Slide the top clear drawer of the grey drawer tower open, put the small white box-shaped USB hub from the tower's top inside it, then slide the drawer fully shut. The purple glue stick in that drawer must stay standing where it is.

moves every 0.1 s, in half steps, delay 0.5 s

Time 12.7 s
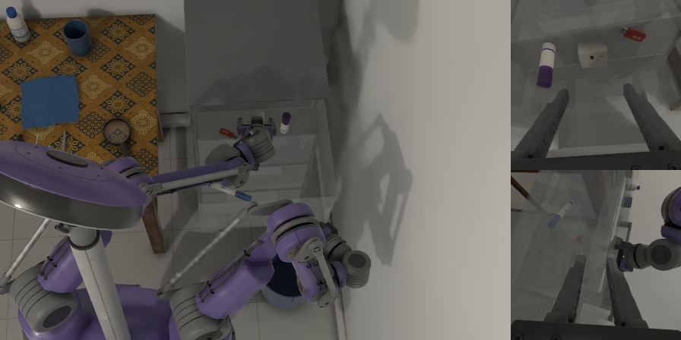C566 R538922411438530572481405524028e534825362 L516934482498573568400500497075e447839390

R497494556 L484414445
R495494574 L472426436
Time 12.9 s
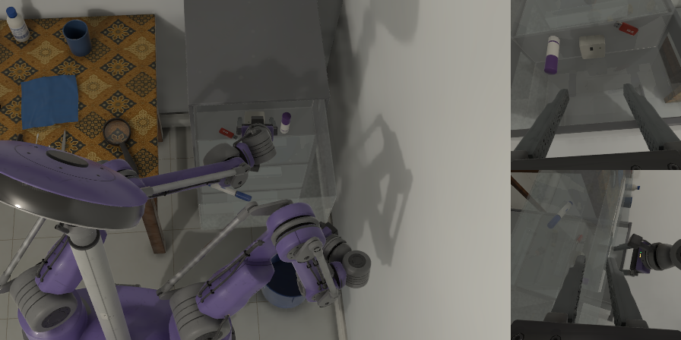C566 R538922411438530572481405524028e534825362 L516923476498574568400500497075e443832385

R493496586 L461440431
R493496592 L453456430
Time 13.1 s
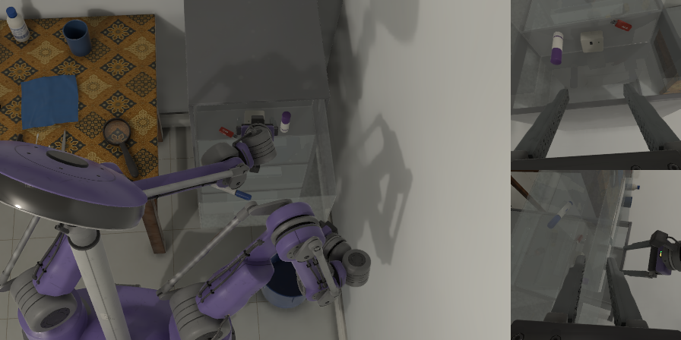C566 R538922413438530572481405524028e534825362 L516913471498574568400500497075e439826381

R492496596 L450472434
R492496598 L460484449
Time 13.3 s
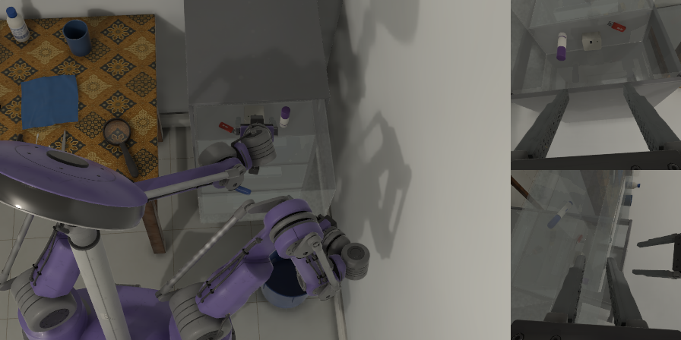C566 R538922416438530572481405524028e533825364 L515905467498573568400500497075e435820376

R492498596 L474492469
R490498596 L487498487
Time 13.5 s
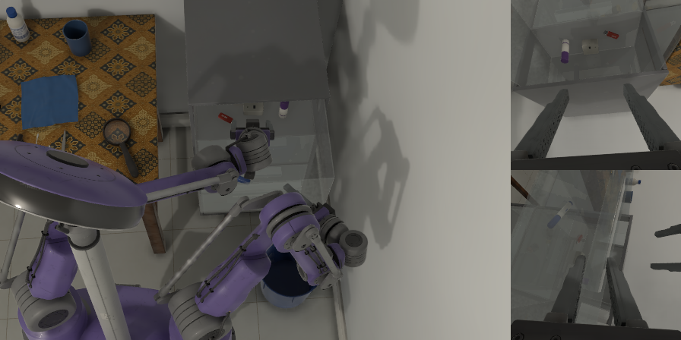C566 R537922427438530572481405524028e531825367 L512895458498573568400500497075e429815371

R490498596
R490498591
